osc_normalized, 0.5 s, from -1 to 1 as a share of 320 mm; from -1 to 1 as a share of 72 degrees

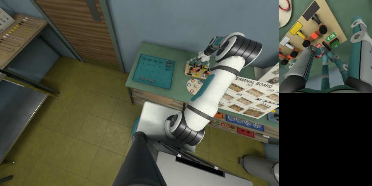R 728 -167 79, 12 -1 -99, 99 -5 12, 8, tips 0 -12 146, 98 -32 141, 8 10 146, -7 9 146, -98 -32 141. Base. Camera -3 202 818, 35 10 -93, 28 -96 0

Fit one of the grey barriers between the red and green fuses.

[-0.006, -0.004, -0.051, 0.002, -0.032, 0.021, 1.00, 0.000, 0.000, 0.000, 0.000, 0.000, 0.000, 0.000, 0.000, 0.000, 0.000, 0.000, 0.000, 0.000, 0.000, 0.000, 0.000, 0.000, 0.000]
